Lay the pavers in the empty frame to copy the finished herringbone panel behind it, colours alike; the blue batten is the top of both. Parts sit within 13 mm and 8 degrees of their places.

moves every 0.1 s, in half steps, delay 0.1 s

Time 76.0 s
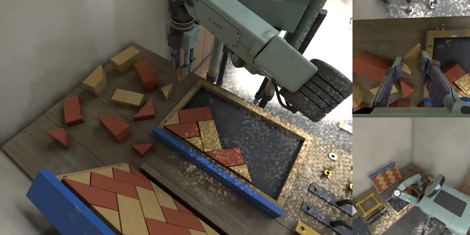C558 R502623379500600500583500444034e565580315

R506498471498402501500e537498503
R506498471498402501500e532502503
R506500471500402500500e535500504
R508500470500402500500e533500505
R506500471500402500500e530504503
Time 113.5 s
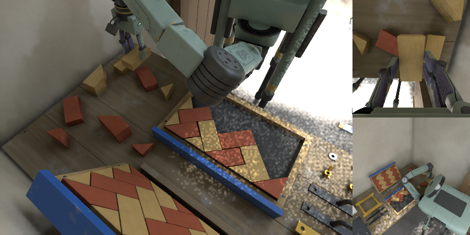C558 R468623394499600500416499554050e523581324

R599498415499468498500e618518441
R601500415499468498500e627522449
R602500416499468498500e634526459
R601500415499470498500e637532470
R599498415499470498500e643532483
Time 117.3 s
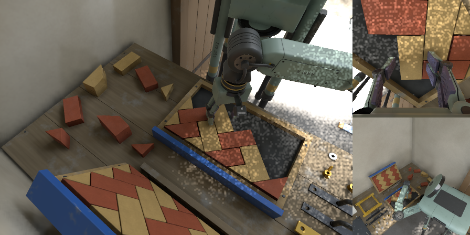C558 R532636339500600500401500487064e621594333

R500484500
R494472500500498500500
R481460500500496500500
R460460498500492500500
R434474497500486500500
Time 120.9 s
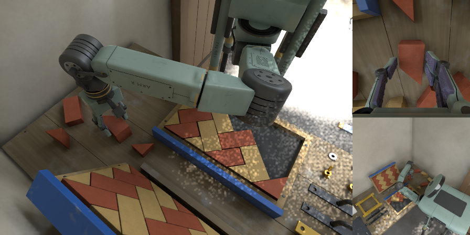C558 R451634334500600500427500432050e539584316

hold
hold
R500494500
R500484500
R506468498500504500500
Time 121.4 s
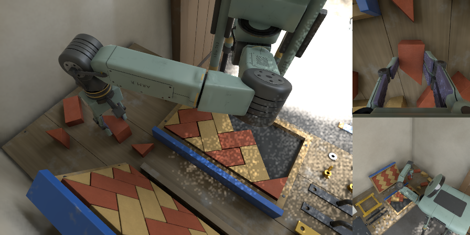C558 R451633334500600500427500432050e539584316

R517452495500510500500
R538448488500520500500
R561462481500532500500
R588480473500546500500e580516480
R607494467500556500500e597532474
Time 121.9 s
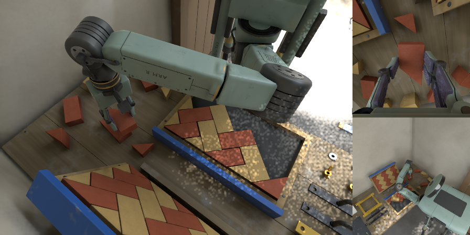C558 R464623330499600500413499451050e551582315

R619500464499564498500e608540477
R624498462499566498500e613540486
R624498462499566498500e620522503
R624500462499568498500e625508520
R623500464501566498500e623502533
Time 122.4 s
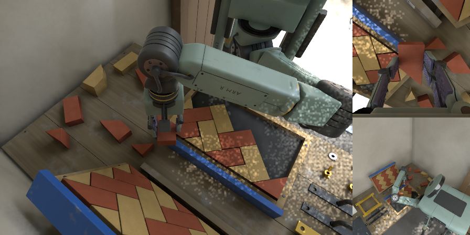C558 R497622320499600499401499511050e583590313

R622500462501566498500e620498545
R626498461500568500500e621500555
R622498462500566500500e611502562
R624500462499568498500e603500571
R620500463499566498500e593492578
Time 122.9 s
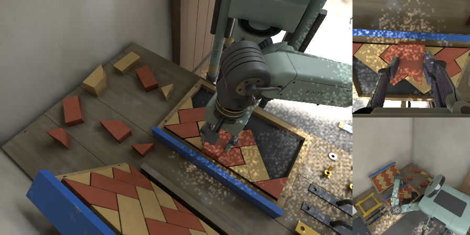C558 R530623310499600500425499566050e614591329

R624500462499568498500e587492584
R621502465500566500500e573498580
R611510466500560500500e559506570
R599518469499554498500e547502563
R573520478499542498500e532508543
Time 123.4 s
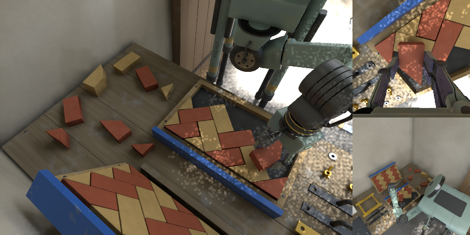C558 R561625301499600501473499596050e633591349

R547516483499528498500e518504526
R524510490500514500500e509498516
hold
hold
R500498500
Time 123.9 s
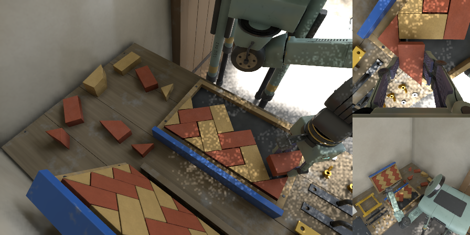C558 R568627299500600500486500599050e635591353

hold
R500504500
R498512501
R498520499500502500500
R499522498
R500520500500500500500
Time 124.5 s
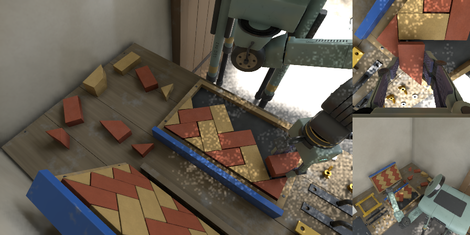C558 R567631298500600500487500599050e636593353

R500516500
R499514498
R499512496
R497508497
hold
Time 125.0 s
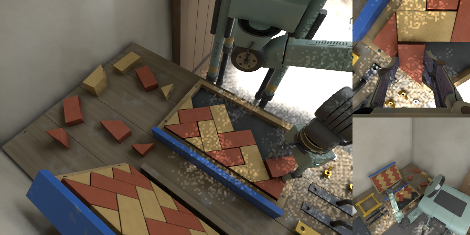C558 R567635298500600500487500599050e636595352

R499500498
hold
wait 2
R500500500500500500514
hold
hold
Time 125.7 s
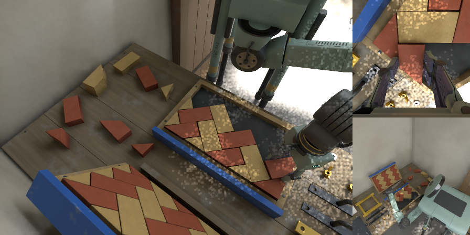C558 R567636297500600500487500599050e636595352

hold
hold
hold
R501494502
R501484502
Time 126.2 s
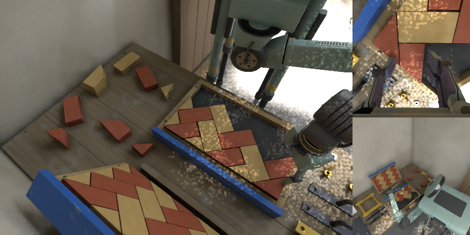C558 R567635298500600500487500599064e636595352

R495472504
R486458510500498500500
R473460527500494500500
R455474545500492500500
R435488562500490500500
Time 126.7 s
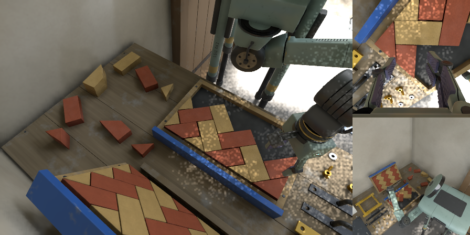C558 R561627303500600500483500599064e634589352

R418496575500486500500
R409500586502484499500e470480470
R408500589502482499500e462484457
R409502586501484502500e454490447
R408500589501484502500e441490438
